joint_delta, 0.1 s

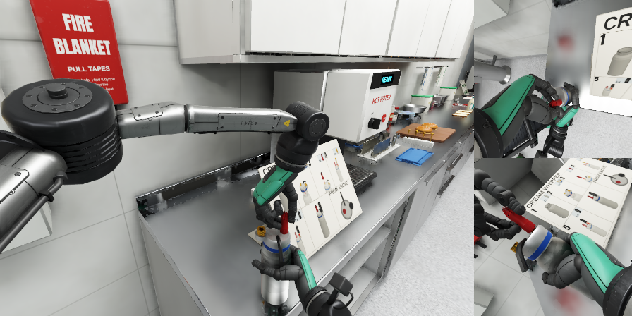R joints 20 18 -42 95 -142 7 -105, 514 92 115, 16 99 -4, 99 -16 3, 36, tips 16 14 124, 21 68 124, 4 61 124, -12 64 120, -28 81 109. L joints 115 17 -108 78 -73 97 -31, 511 49 227, 2 -39 -92, 6 -92 39, 13, tips 17 -33 124, 23 -61 124, 6 -62 125, -10 -40 62, -21 -39 56. Torso joints 341. Base. Camera 107 27 535, 88 28 -39, 29 -96 -1

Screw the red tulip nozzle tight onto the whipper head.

R499499502501500502500486t499513499i499492499m500500500r500498499l501497500 L509529499542450448248487t498488496i499503499m500508497r500500497l501500499 T499 B500500500
